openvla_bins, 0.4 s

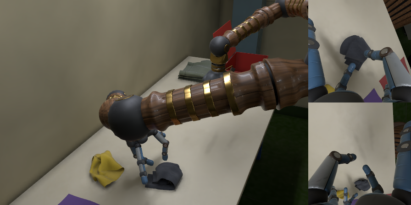R 276 21 1399, 4 88 47, -3 47 -88, 35, tips 0 -27 179, 143 0 160, 0 27 179, -143 0 161. L 11 222 1223, 52 81 29, 82 -37 -44, 44, tips 0 32 179, 146 0 158, 0 -32 179, -146 0 158. Base. Camera 870, -4 -88 -47

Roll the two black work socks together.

128 128 128 128 128 128 46 128 128 128 128 128 128 128 128 128 128 128 128 129 114 110 140 116 165 59 128 128 128 128 128 128 128 128 128 128 128 128 128 128 128
